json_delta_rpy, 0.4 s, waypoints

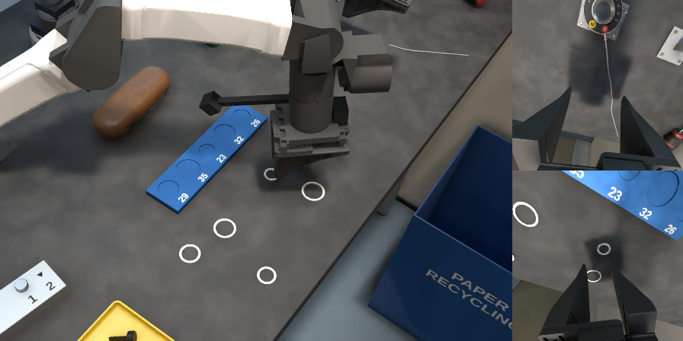R 448 -38 46, 10 5 -99, -58 81 -2, 35. L 399 296 109, -5 -1 -100, -4 100 0, 75. Camera 665 -558 747, -27 55 -79, 85 52 8

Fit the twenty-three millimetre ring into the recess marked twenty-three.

{"right": {"position": {"x": 1.6, "y": 3.7, "z": -7.4}}}
